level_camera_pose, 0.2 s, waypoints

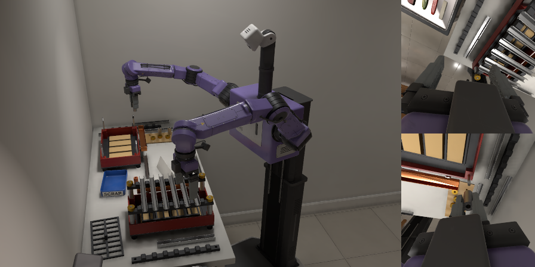R -367 889 2046, 1 100 -1, -55 1 84, 19. L -57 814 1163, 0 100 0, -49 0 87, 94. Base. Camera 1975, 0 46 89, 100 1 0
R408722762501600499445501584019 L486703541500600500451500587094 B500500500

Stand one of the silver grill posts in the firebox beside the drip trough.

R405723761500600500445500584015
